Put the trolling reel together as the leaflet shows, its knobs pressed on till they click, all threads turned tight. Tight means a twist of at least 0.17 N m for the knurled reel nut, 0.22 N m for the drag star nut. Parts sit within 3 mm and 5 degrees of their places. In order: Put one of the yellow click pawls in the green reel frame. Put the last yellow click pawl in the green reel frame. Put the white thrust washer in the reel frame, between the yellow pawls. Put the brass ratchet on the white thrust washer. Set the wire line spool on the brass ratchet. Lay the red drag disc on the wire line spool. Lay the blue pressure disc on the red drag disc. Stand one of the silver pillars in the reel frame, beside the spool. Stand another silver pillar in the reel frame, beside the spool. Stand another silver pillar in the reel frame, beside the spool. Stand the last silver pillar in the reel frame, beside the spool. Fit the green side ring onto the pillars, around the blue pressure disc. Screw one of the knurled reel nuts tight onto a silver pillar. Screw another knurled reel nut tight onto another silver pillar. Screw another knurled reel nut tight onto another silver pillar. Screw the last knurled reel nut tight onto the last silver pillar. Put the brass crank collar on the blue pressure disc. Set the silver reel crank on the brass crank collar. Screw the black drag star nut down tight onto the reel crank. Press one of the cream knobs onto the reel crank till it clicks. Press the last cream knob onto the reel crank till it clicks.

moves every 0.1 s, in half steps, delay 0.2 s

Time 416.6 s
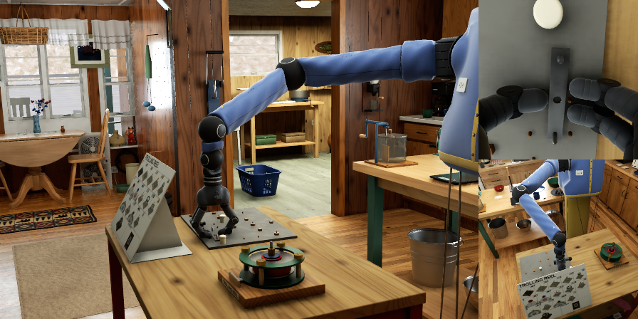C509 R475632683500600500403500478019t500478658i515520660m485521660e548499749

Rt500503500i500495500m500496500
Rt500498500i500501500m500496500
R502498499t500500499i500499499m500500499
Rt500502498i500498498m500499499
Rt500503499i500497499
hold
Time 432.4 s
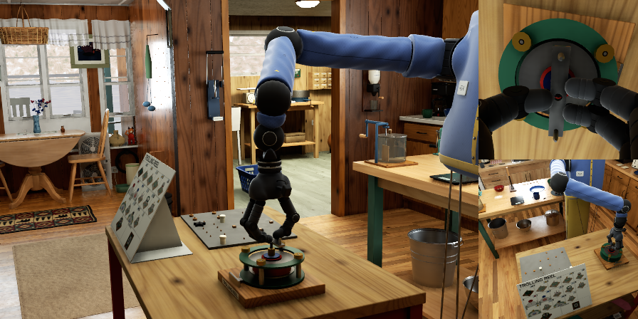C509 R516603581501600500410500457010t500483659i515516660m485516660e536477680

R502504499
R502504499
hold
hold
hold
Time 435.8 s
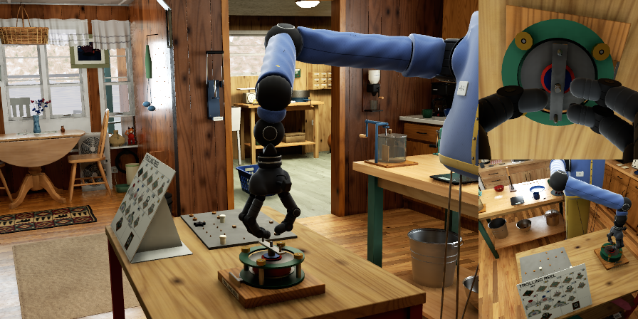C509 R516597581500600500410500457020t500478658i515521660m485520660e536472681

hold
hold
hold
Rt500497503i500502502m500503503
Rt500486512i500517513m500518513
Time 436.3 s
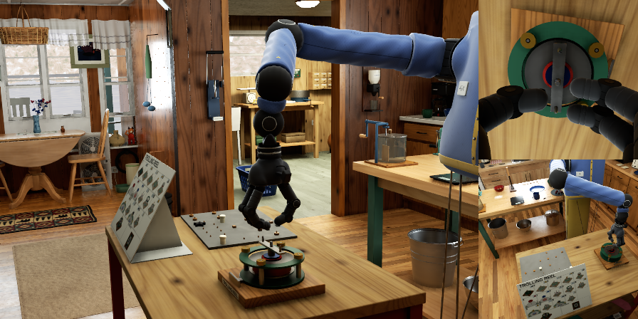C509 R516594581501600500410500457020t500478658i515521660m485520660e536471681

Rt500461521i500542520m500543521
Rt500443516i500557515m500557515
Rt500449506i500550505m500550505
Rt500468498
Rt500485496i500514497m500514497
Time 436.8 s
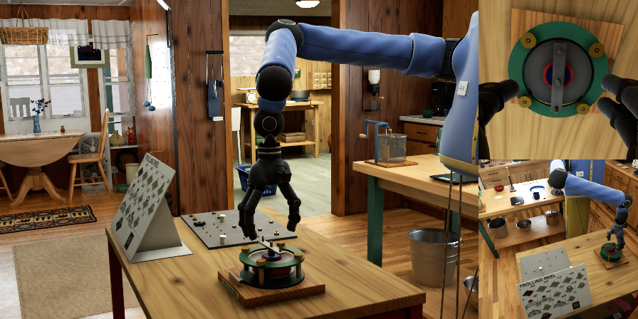C509 R516594581501600500410500457131t500423680i515577681m485577681e536471681

Rt500494498
Rt500497499m500502499
R498494511500502500500t500508500i500492500m500492500
R487490535500506500500t500513500i500488500m500488500
R474494567500510500500i500489500m500489500e498500558
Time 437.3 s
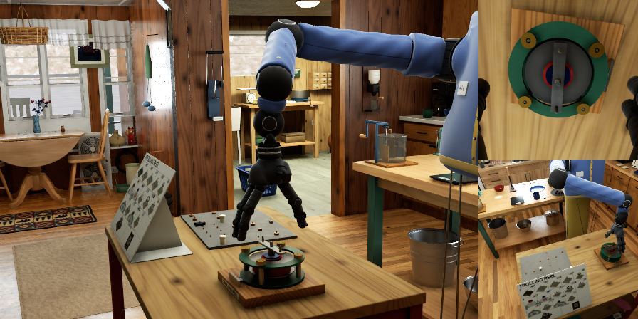C509 R516594582501600500409501458152t500410677i515588678m485588678e536471682

R463508595500514500500t500509499i500490499m500490499e499506577
R456520612500516500500t500507500i500489500m500489500e500514587
R453524615500518500500t500506500i500489500m500489500e504516590
R451522616500520500500t500506500i500488500m500488500
R453520615502518499500t500507500i500489500m500489500
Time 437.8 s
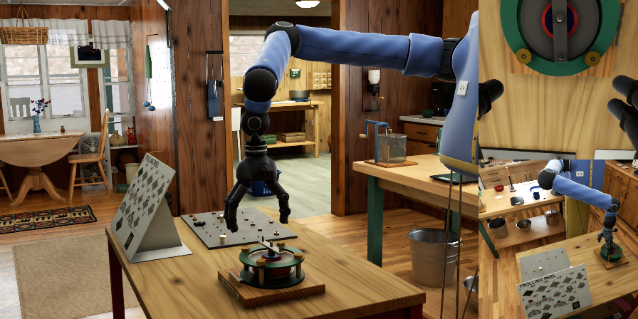C509 R506597607501600500405500470120t500426677i515569678m485569678e537472704

R453520615503518501500t500507500i500489500m500489500e512520585
R453522615501518502500t500508500i500488500m500488500e515516580
R453522615500518500500t500508500i500488500m500488500e517518579
R452522618500518500500t500509500i500488500m500488500e518516572
R453522615501518502500t500509500i500488500m500488500
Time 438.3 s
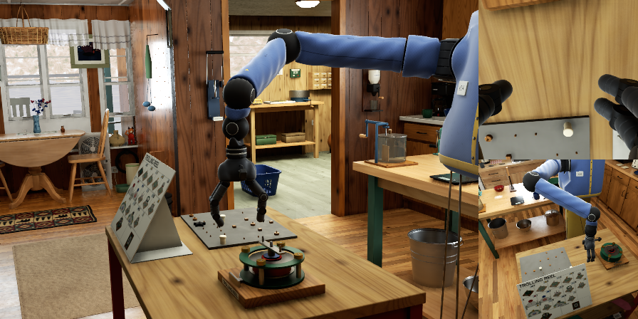C509 R493603638501600500401501486092t500437677i515552678m485552678e541476727

R451522616501520502500t500509500i500488500m500488500
R454520617503520501500t500509500i500488500m500488500e520518559
R452520618503518501500t500511500i500488500m500488500e519514552
R453520614501518502500t500512500i500487500m500488500e517520545
R453522615501518502500t500512500i500494500m500494500e519522546
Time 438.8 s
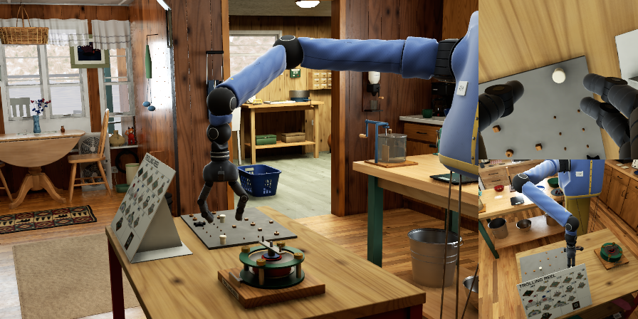C509 R480610670501600500400501503060t500451677i515534678m485534678e546480744

R454522617501518502500t500512500i500494500m500494500e516524539
R454522617500518500500t500512500e514524533
R453518615501518502500i500499500m500499500
R454522613503518501500t500503499i500496499m500496499
R462520593501516502500t500503500i500499500m500499500
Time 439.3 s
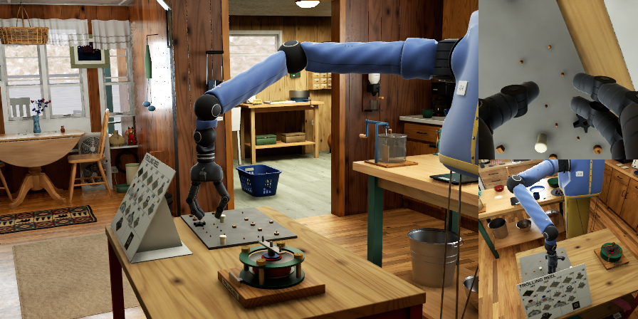C509 R467617701501600499402501520033t500469677i515525678m485525678e551484755

R474524563501510502500t500504499i500497499m500497499e498524501
R487520535t500508498i500495498m500495498
R495506510503502501500t500501500i500500499m500499500
R503498501t500500501i500502501m500502501
hold
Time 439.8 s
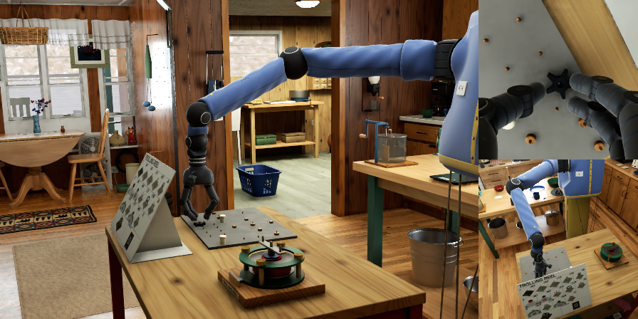C509 R460622717501600500404501528023t500476675i515521677m485521677e552489757

Ri500502501
R503510497
R502532495
R502536495t500505500i500495500m500495500
R503518497
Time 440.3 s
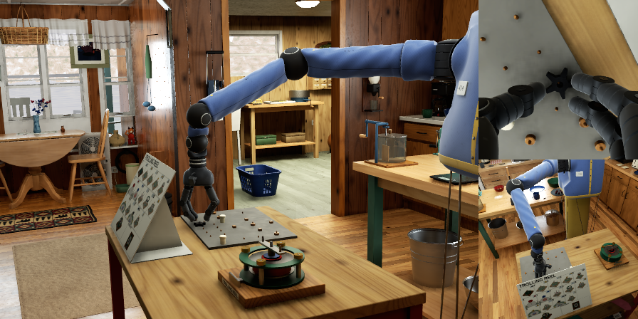C509 R460625717501600500404500528027t500474677i515524678m485524678e551491756

Rt500505500
Rt500506500i500495500m500495500
Ri500495500m500495500
Rt500506500i500495500m500495500
Rt500503499i500499500m500499500
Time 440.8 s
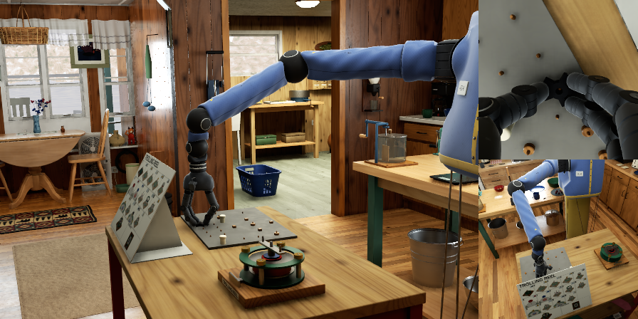C509 R461627717501600500404501528017t500478677i515518678m485518678e551492755

R502506499t500507497i500497498m500497498
Rt500510496i500494497m500494497
Rt500511495m500493497
Rt500510497i500494498
Rt500510497i500494498
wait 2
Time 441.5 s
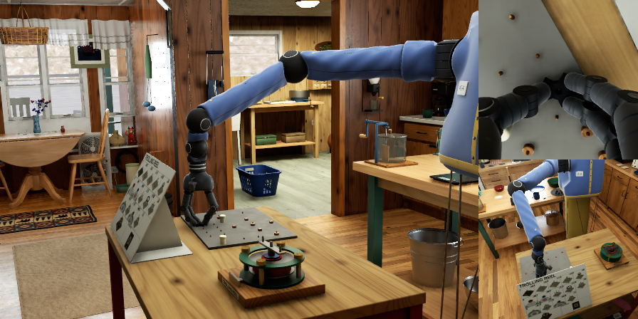C509 R460627717501600500404501528014t500480676i515516678m485517677e551492755

R504490499
R504476499
R504456499e502480506
R504440494t500503499i500496499m500496499e502472506
R513432472501496502500t500503499e503464503
R523428447500492500500t500504498i500497499m500497499
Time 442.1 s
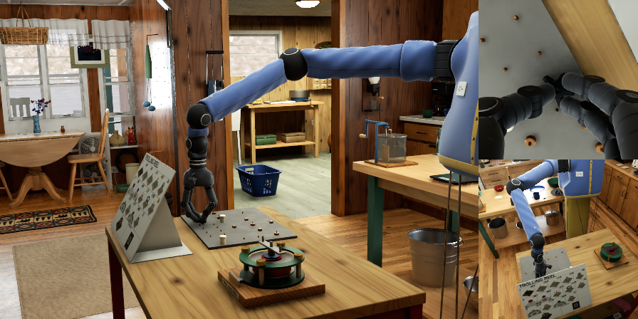C509 R461620716500600500404500528006t500485675i515513677m485513676e552488758

R537436420500486500500t500505498i500496499m500496499
R543444403500484500500t500506498
R546450395499482498500e484476468
R546452393501482497500i500496499m500496499e481474460
R545452392499484498500t500507498e484472461
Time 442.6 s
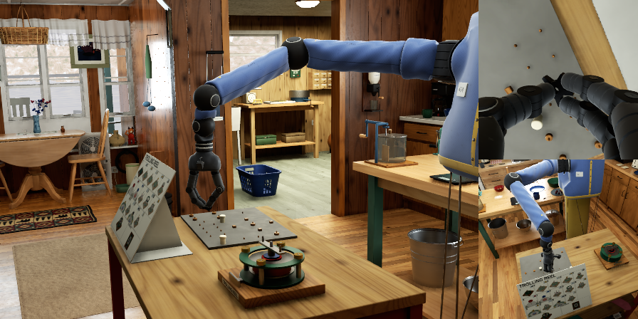C509 R469605696499600500401499516005t500485675i515512677m485513676e552478756

R549456390499482498500i500495499e482480458
R548460393499482498500t500507497m500496499e481482454
R549468390500482500500t500508497m500495499e478486446
R548476388500482500500e476492441
R549484386499482498500e474498437
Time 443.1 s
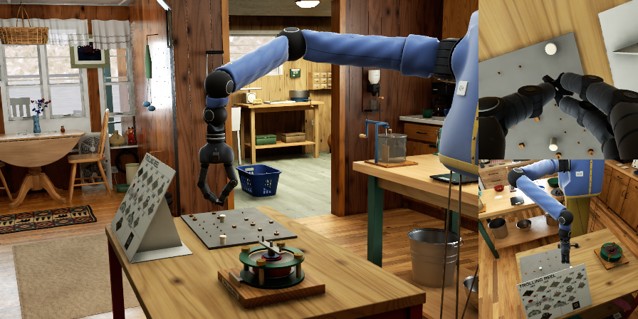C509 R481595667499600500400499500005t500485676i515512677m485512677e548471745

R551492385499480498500e475500433
R550496388500480500500e476500430
R550496388500482500500e477502425
R550496388499482498500e478504423
R552498387499482498500e480504418
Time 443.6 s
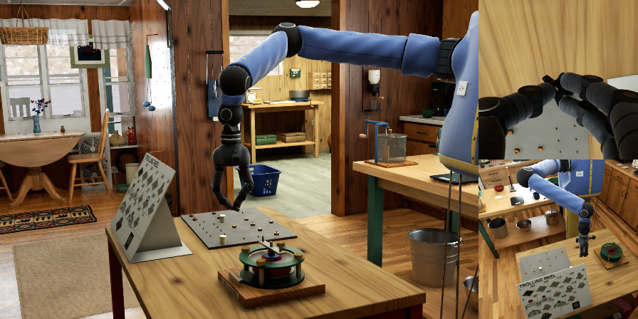C509 R493593637499600501401499483004t500485676i515512677m485512677e542469727

R551498385500482500500e482506417
R551498385498480501500e484504412
R549498386498480501500
R550498388500482500500
R550498388500482500500e492510405
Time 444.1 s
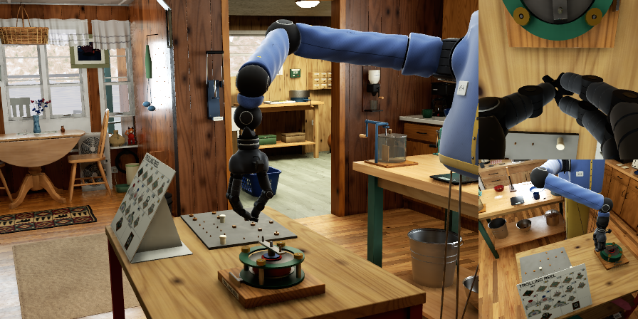C509 R506593607500600500406500466004t500485676i515512677m485512677e537469704

R546500395500482500500e496506410
R541502408498484501500e499510417
R528516438498490501500e499514447
R516528468e498524471
R507520489497498499500
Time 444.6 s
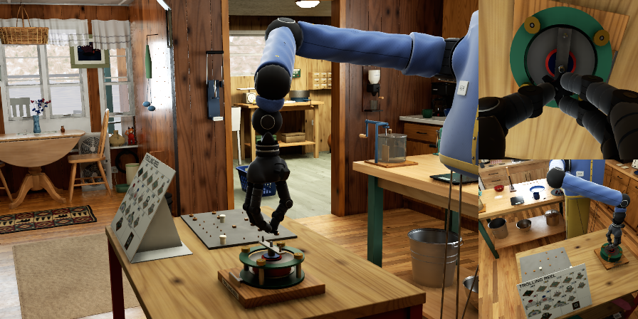C509 R516595583500600501412500453004t500485676i515512677m485512677e536470682

hold
R502496499500500500500
hold
hold
R499498496504500492500
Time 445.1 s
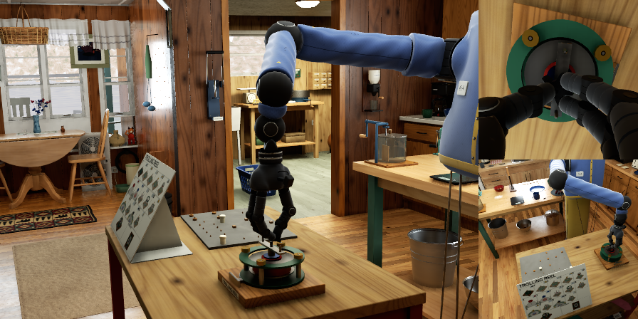C509 R517598581500600500412500452004t500485676i515512677m485512677e536472681

R494498496509500484500
R492500495514500475500e510486428
R491500493517500470500e516480400
R491498493518500468500e521488390
R495500493516500468500e525498384
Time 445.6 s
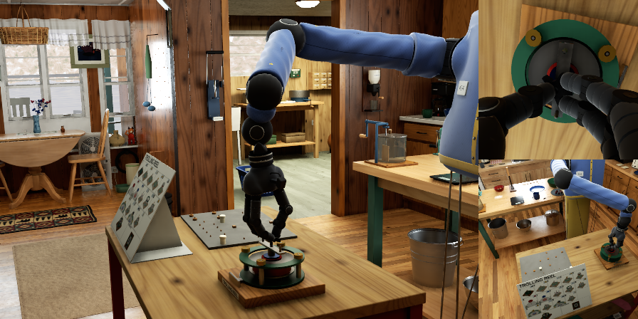C509 R515598581517598508414519453004t500485676i515512677m485512677e538470668

R496500495512500476500e524502399
R499498496508500486500
R500498500504500494500
hold
hold
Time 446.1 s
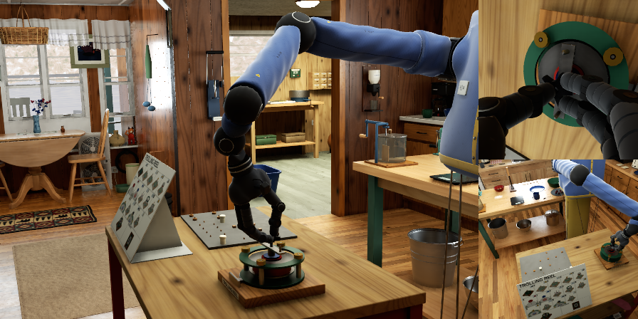C509 R514598580535592517419539456004t500485676i515512677m485512677e542469649

hold
hold
R503498497
R503500497
hold
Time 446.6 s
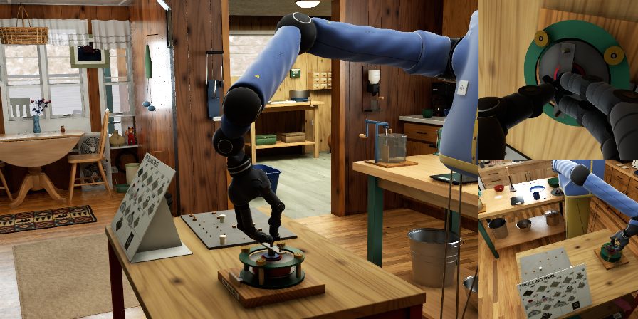C509 R514598580535592517419539456004t500485676i515512677m485512677e542470649

R504502499
R504502499
R504502499
hold
R504502499
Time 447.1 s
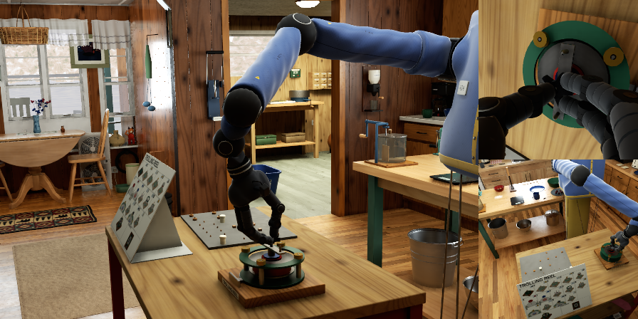C509 R514599580535592517419539456004t500485676i515512677m485512677e542470649

R504504499
R502506499
Ri500495498m500495498
R504500499
hold
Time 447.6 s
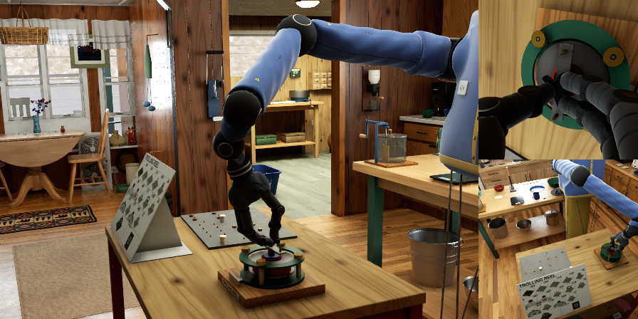C509 R514600580535592517419539456004t500485676i515512677m485512677e542471648

hold
R504498499
R504500499
R504502499
R504502499t500506498i500496499m500496499
Rt500502500i500499500m500499500
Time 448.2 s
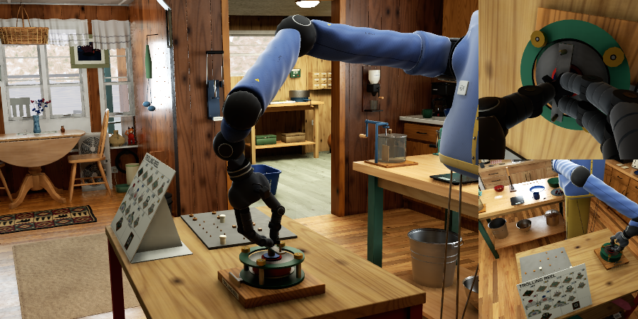C509 R514600580535592517419539456004t500485676i515511677m485511677e542471648

Rt500499500i500501500m500501500
Rt500497500i500502500m500502500
Rt500496500i500503500m500503500
Rt500495500i500504500m500504500
Rt500494500i500508500m500507500
